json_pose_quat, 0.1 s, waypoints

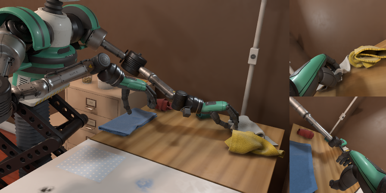R 454 -80 293, 22 15 -96, 79 56 26, 60, tips 15 9 125, 21 84 125, 4 84 125, -12 85 121, -28 87 109. L 780 75 211, 67 7 -74, -74 -6 -67, 0, tips 17 -43 122, 21 -59 126, 4 -57 124, -13 -54 122, -28 -56 109. Base. Camera 694 -1023 670, -22 92 -33, 97 25 7
{"right": {"position": [0.454, -0.080, 0.293], "rotation": [0.061, 0.456, 0.880, 0.118], "gripper": 0.060, "thumb": [0.015, 0.009, 0.125], "index": [0.021, 0.084, 0.125], "middle": [0.004, 0.084, 0.125], "ring": [-0.012, 0.085, 0.121], "little": [-0.028, 0.087, 0.109]}, "left": {"position": [0.780, 0.075, 0.211], "rotation": [0.269, -0.689, 0.629, -0.239], "gripper": 0.000, "thumb": [0.017, -0.043, 0.122], "index": [0.021, -0.059, 0.126], "middle": [0.004, -0.057, 0.124], "ring": [-0.013, -0.054, 0.122], "little": [-0.028, -0.056, 0.109]}, "base": [0.000, 0.000, 0.000]}

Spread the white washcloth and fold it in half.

{"right": {"position": [0.453, -0.080, 0.294], "rotation": [0.060, 0.456, 0.880, 0.117], "thumb": [0.015, 0.009, 0.124], "ring": [-0.012, 0.086, 0.121], "little": [-0.027, 0.087, 0.109]}, "left": {"position": [0.779, 0.074, 0.230], "rotation": [0.270, -0.692, 0.627, -0.236], "thumb": [0.017, -0.055, 0.116], "index": [0.020, -0.048, 0.122], "middle": [0.004, -0.054, 0.123], "little": [-0.027, -0.055, 0.109]}, "base": [-0.001, 0.000, 0.000]}
